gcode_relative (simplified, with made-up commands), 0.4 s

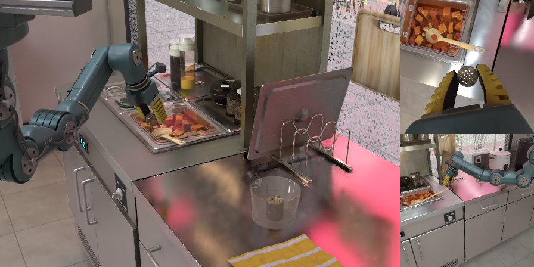R 121 583 142, 14 42 -90, 94 -34 -1, 40. Base. Camera 621 -762 753, -24 88 -42, 97 25 -1

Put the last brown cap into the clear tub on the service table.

G91 G1 X81.3 Y-48.0 Z0.9 A-0.2 B0.1 C-7.7 S30.5
